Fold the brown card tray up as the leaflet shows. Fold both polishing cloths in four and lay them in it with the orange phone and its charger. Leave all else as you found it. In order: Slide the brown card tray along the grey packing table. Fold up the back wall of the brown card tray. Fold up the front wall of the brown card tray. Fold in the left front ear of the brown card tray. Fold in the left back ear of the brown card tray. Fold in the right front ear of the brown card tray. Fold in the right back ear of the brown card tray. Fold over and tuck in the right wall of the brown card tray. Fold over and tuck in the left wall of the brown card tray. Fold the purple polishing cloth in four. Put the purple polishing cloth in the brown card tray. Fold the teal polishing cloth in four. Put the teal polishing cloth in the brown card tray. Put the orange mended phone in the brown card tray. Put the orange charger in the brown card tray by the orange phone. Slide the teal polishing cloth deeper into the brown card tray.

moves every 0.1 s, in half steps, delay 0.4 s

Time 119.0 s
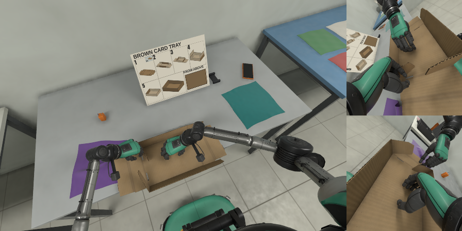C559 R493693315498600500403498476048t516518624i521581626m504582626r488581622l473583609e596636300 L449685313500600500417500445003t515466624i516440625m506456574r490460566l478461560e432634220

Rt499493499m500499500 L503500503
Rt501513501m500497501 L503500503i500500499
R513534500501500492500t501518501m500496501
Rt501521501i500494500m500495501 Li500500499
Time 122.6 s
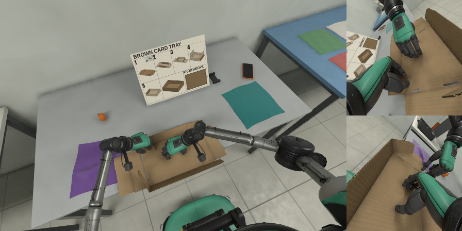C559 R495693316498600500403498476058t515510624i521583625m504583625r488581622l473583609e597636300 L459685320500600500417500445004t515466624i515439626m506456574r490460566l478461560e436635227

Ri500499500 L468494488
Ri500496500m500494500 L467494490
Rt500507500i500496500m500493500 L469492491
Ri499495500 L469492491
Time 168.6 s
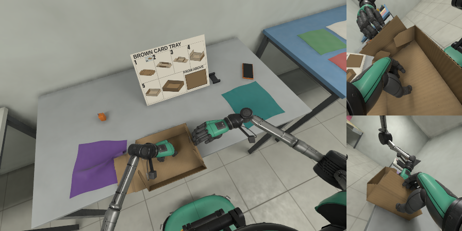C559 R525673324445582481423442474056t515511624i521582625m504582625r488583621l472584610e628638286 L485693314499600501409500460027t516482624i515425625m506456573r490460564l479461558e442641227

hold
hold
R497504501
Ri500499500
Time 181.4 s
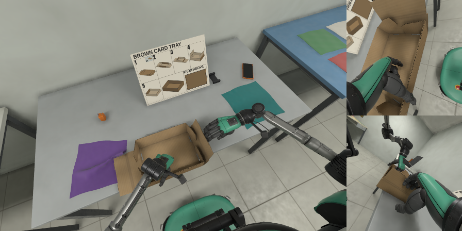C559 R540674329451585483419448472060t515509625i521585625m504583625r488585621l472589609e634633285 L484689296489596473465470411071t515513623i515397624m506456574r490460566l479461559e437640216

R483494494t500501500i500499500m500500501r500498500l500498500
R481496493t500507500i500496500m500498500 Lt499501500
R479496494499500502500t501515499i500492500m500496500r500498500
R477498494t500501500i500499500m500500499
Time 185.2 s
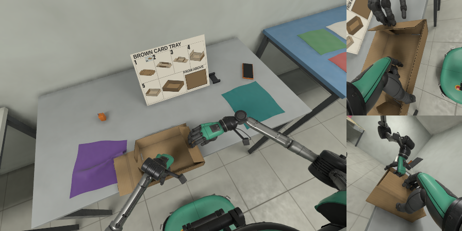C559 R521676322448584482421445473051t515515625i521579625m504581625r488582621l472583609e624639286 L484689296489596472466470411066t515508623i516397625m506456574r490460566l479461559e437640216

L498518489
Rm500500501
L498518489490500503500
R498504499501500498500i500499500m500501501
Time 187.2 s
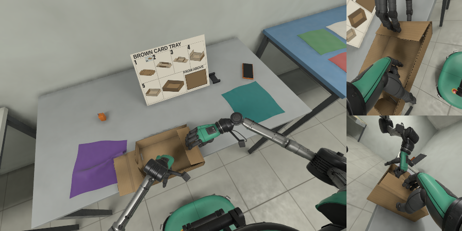C559 R519680322456588485416453472052t515514624i521580625m504580625r488581621l472583609e624638288 L486689295493595471477470408070t515512623i515397625m506456574r490460566l479461559e439641215

R498512499503500486500t501510499i500495500m500497500
R498512499505500487500t501515498i500492499m500495499 Li501511502
R500514500505500487500t500497500i500501500m500498500
R499514502505500487500t499493501
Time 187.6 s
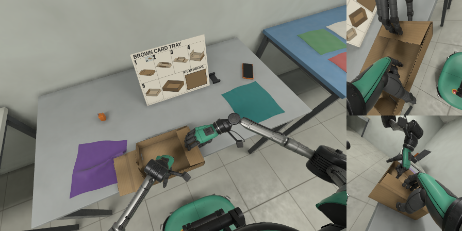C559 R518682322463592488413461470050t515515624i521579625m504580625r488579621l472581609e623636290 L486689295493595471477470407070t515512623i516397625m506456574r490460566l479461559e439641215

R499514502502500488500t499491501i500502500m501498500
R500514500502502490500t500496500 Li501512503
Rt500499500i500501500
Rt500501500
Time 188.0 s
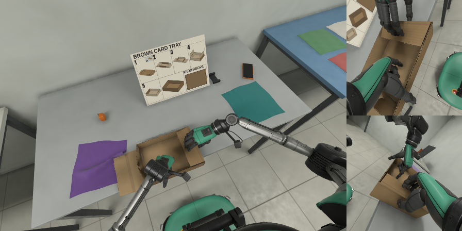C559 R518682322471595491410469469048t515517624i521578625m504580625r488579621l472581609e622635292 L486689295493595471477470407070t515512623i515397624m506456574r490460566l479461559e439641215

R502516501t500501500m500497502
hold
hold
hold
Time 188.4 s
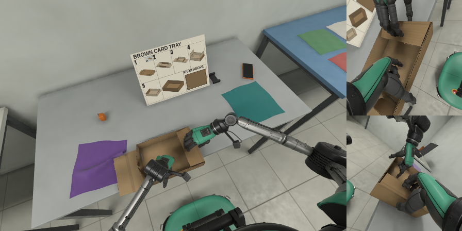C559 R518682322472596492409471470050t515515625i521579625m505579624r488579621l472581609e622635292 L486689295493595471477470407070t515512623i515397624m506456574r490460566l479461559e439641215

Ri500499500m499497502
hold
Rm499497502
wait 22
R504520501501500492500t500501500m500498501r500498500l501498500
R504524501502500488500t500507499i500497500m500498500
R504526501501500485500t501515498i500493500m500496500 L496516492
R504528501501500485500t502522495i499488498m500493499
R504532501502500484500t501517497m500492500r500495500l500495500
R504536501504500484500t500496501i500497500m500498501r500497500l500497500
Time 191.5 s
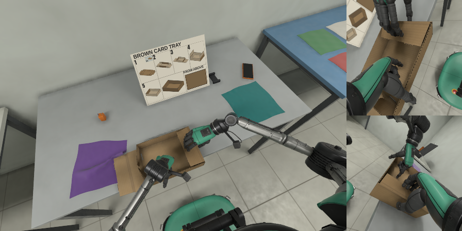C559 R518682321472596492409471469049t515515624i521578625m504579625r488578621l472580609e622635293 L486689295493595471477470407070t515512623i515397624m506456574r490460566l479461559e439641215

R506538502505500481500t500496501i500495501m500496501
R508542503504500478500 Li502512503
R508548503505500476500
R508552503505500476500
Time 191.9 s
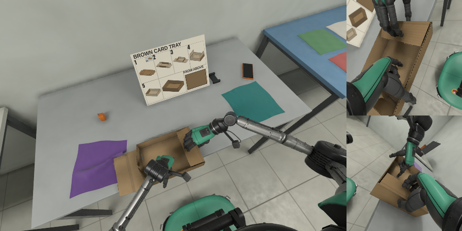C559 R518682321477597493408476469042t515522624i521578625m504580624r488574622l473576609e621634294 L486689295493595471477470407070t515512623i515396624m506456574r490460566l479461559e439641215

R509554503
R509556503504502482500t500507499i499497500m500499501
R511556504t502522495i499489499m500495500
Rt503535488i499481497m500491499
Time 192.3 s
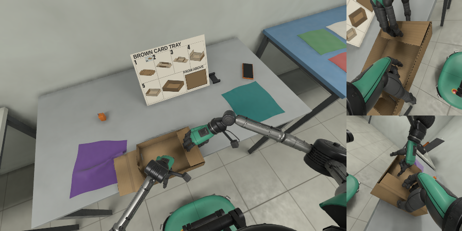C559 R518682322482598495407481468045t515519625i521579625m504580624r488574622l473576609e620633296 L486689295493595471477470407070t515512623i515396624m506456574r490460566l479461559e439641215

Rt504536486i499478496m500489499
Rt504534487
Rt503532488 Li503512503
Rt503530489i499478497
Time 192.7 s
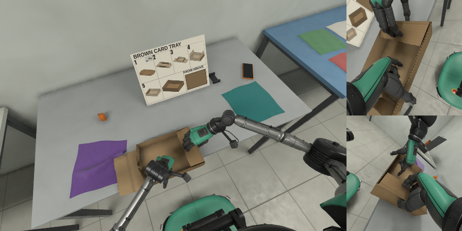C559 R518682322483598496407483468041t515524624i522579625m505581624r488574622l473576609e620633296 L486689294493595471477470407070t515512623i515396624m506456574r490460566l479461559e439642215

Rt503528490i499480497m499489499
Rt502525491i499481497m499490499
Rt502523493i499482498
Rt502522493i499483498m500491500r500499500
hold
Rt502521493
R508550503501500485500t502518495i499484499r499500500
R508546503499500491500t501507499i499490500m499494501r500502500l500503500
R508540503497500497500t500493501i499497501m499497501r500505500l500506500 Li502512503
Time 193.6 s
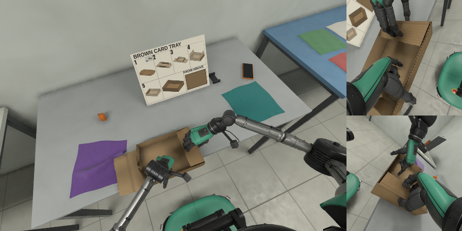C559 R518682322483598496407482468040t515526624i522580625m505582624r488574621l473576609e620633295 L486689294493595471478470407070t515512623i515397624m506456574r490460566l479461559e439642215

R506534502498502499500t500488501i499499501m499498501r500506500l500506500
R506526502497502501500t500487500
R504520501497500501500t500492500m500497501
R502514501497500503500t500497500m500497501
R502510501496500505500i500498500m500496501e506500496
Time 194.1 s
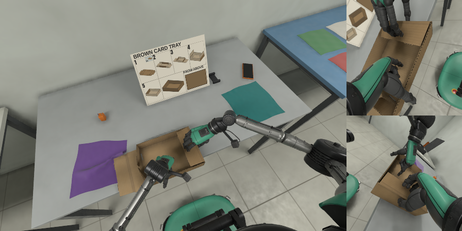C559 R518682322479597494408478468043t515523624i521581625m504582624r488577621l473580609e621634294 L486689295493595471477470407070t515512623i516397625m506456574r490460566l479461559e439642215

R502506501495500509500t500501500m500496502
R501502503496500511500 Li501510502
R502498501496500511500
R502496501496500511500
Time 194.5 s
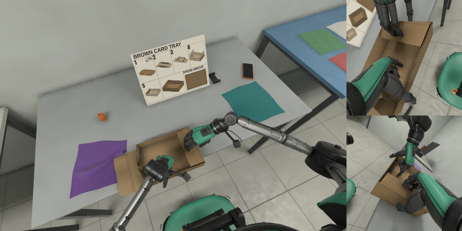C559 R518682322472595491410470469053t515513624i521580626m504581625r487580621l473582609e622635292 L486689295493595471477470407069t515512623i516399625m506456574r490460566l479461559e439642215

R502498501497500509500i500501500m500498499
hold
hold
R499502502 Li500510502
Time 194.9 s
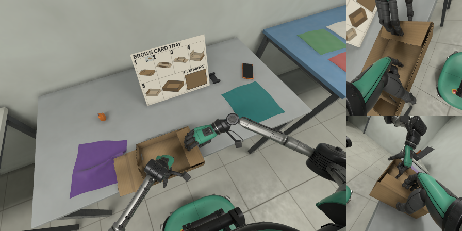C559 R518681322463592488413461470051t515514624i521579626m504579627r487580621l473582609e623636291 L486689295493595471477470407069t515512623i516399625m506456574r490460566l479461559e439642215

Rm500499499
hold
L497512490490498503500
L500502489490492503500
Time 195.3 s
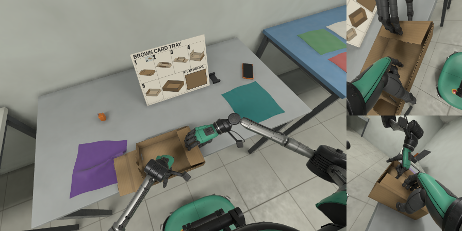C559 R518681322461591487414459470051t515514624i521580626m504579626r487580621l473582609e623636290 L486689295493595471477470407069t515512623i516399625m506456574r490460566l479461559e439641215

Rm500499500 L503490491490484503500
Rm500500501 L506480496493480502500
L507468498500482500500i500494499
L508462496506484500500i500488498
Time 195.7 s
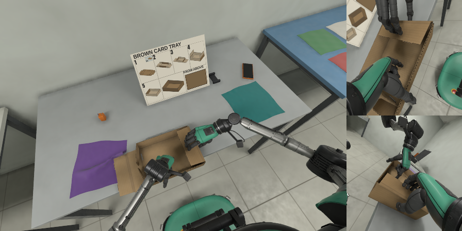C559 R518681322461591487414459470051t515514624i521580626m504579625r487580621l473582609e623636290 L486689294493595469479469407068t515512623i515402626m506456574r490460566l479461559e439642215

L505456493513486499500i499488497
L505452493518488498500i500492498
Rm499500500 L498458499520488499500
L486474520519490501500
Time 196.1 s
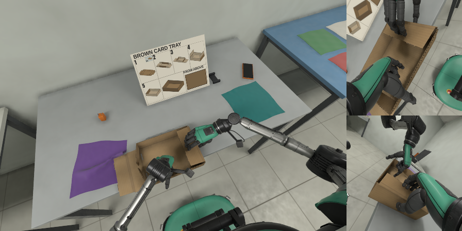C559 R518681322461591487414459470051t515514624i521580626m504579625r487580621l473582609e623636290 L488682293498595470492470405069t515512623i516400625m506456574r490460566l479461559e439642216

R500502500m500501500 L473488539518492503500
Rm500501500 L467496550516494502500
L466496551517494500500
L467494550519494501500
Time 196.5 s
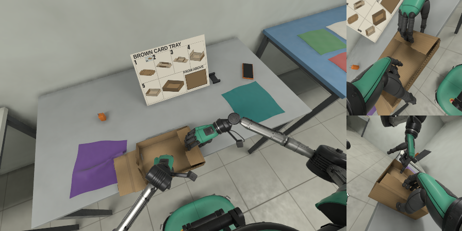C559 R518681322461591487414459470051t515514624i521580626m504579625r487580621l473582609e623636290 L487675295500598482499482402072t515512623i516394624m506456574r490460566l479461559e438641212

L467494548519494501500
L467496548518494503500
L469494550519492501500
L469494550519492501500
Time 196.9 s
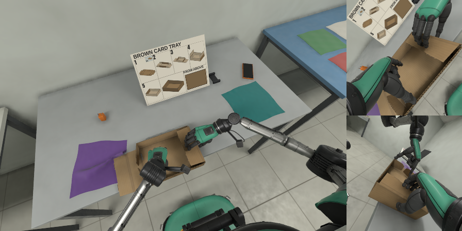C559 R518681322461591487414459470052t515514624i521580626m504580625r487580621l473582609e623636290 L480674306500600495504495400072t515512623i516394624m506456574r490460566l479461559e437640213

L467496550519494501500
L467496550518494503500
L471500545520494503500
L480514531523494502500
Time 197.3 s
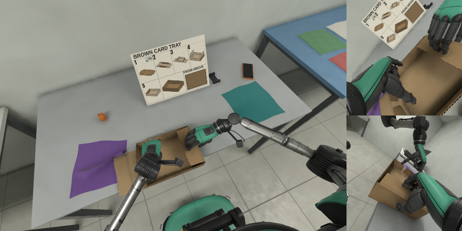C559 R518681322461591487414459470052t515514624i521580626m504580625r487580621l473582609e623636290 L474673316499600506508506401072t515512623i516394624m506456574r490460566l479461559e438641214

Rm501499500 L487532517525494503500
L491538512525494503500
L495538509522496504500e516516474
L498530506514498503500
